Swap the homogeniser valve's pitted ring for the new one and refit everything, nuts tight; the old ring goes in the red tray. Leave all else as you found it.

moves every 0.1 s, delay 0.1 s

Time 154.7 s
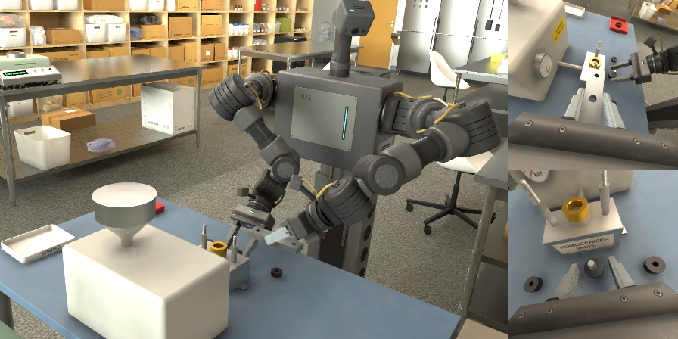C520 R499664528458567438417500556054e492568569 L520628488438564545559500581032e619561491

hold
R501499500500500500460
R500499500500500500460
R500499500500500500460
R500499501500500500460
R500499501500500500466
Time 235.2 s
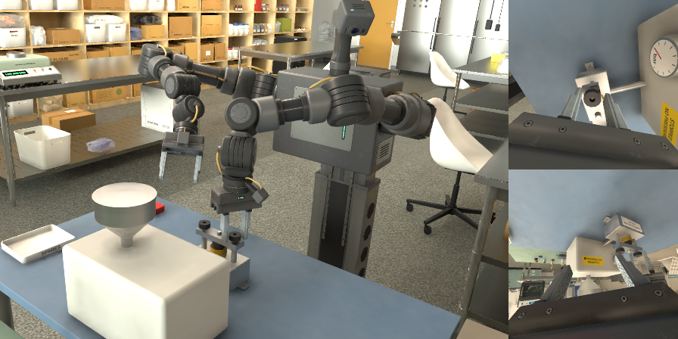C520 R459621548498568427600508504080e425558649 L499639503499600500415499447039e558555518

L500500500500441500500e500499501
L500499500500440500500e501500500
L500500500501440501500e501500499
L501500500501440501500e500500499
L501500500501441500500e501501499
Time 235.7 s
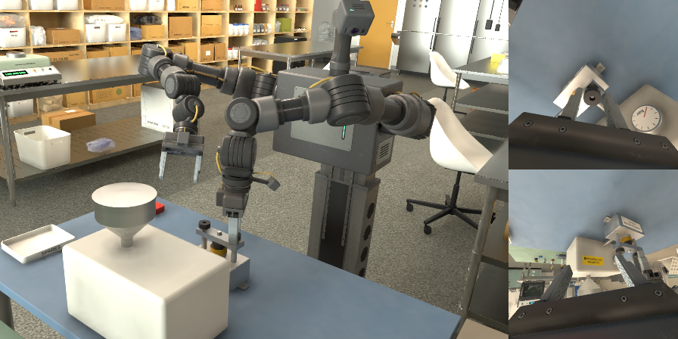C520 R459621549498568427600508504080e425558649 L499639503499600500499500400039e558555518

L501499500500441500500e499501500
L500500500500441500500
L500500501500440500500e500507498
L500500500501440501500e499505498
L500500500500452501500
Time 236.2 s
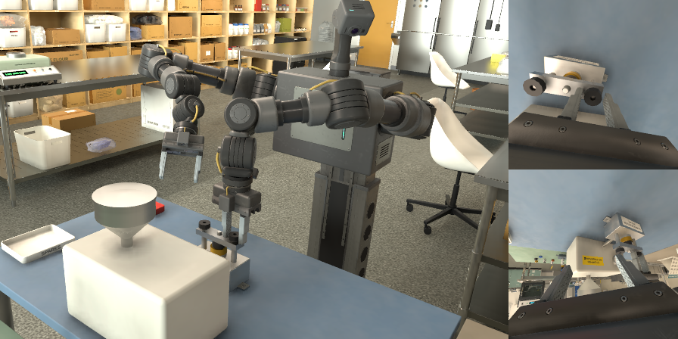C520 R459621548498568427600508504080e425558649 L499639503500600500584500446039e558557517

L500500500500474500500
hold
hold
L500500500500500500481
hold
